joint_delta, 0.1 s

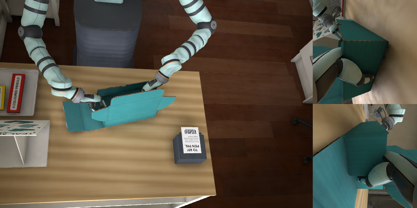R joints 41 25 -29 79 99 -56 -84, 570 -35 24, 56 36 -74, -24 93 27, 0, tips 13 33 104, 18 41 105, 4 45 105. L joints 29 51 -34 111 62 -54 -30, 508 183 22, 55 13 -82, -18 98 3, 11, tips 13 -27 104, 17 -51 104, 3 -50 104. Torso joints 208. Base. Camera 1066 -64 1221, -40 21 -89, 7 98 19

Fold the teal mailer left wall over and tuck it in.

R500494504488506501481500t507526487i497480489m500491495 L487496500489485535464489t504466482i500521490m501509496 T499 B500500500
